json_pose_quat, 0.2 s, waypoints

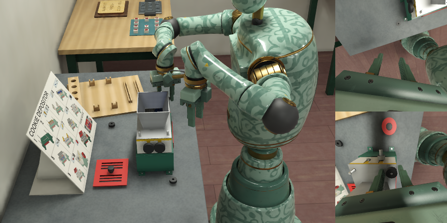R 398 -29 165, 1 0 -100, -97 -23 -1, 36. L 312 348 327, -1 1 -100, -52 -85 0, 42. Base. Camera 410 1494 1125, -1 -83 -56, -100 3 -2
{"right": {"position": [0.398, -0.029, 0.165], "rotation": [0.002, -0.783, 0.622, -0.002], "gripper": 0.036}, "left": {"position": [0.312, 0.348, 0.327], "rotation": [0.002, -0.963, 0.270, 0.003], "gripper": 0.042}, "base": [0.000, 0.000, 0.000]}

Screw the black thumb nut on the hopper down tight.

{"right": {"position": [0.398, -0.030, 0.166], "rotation": [-0.002, -0.905, 0.426, -0.002]}}
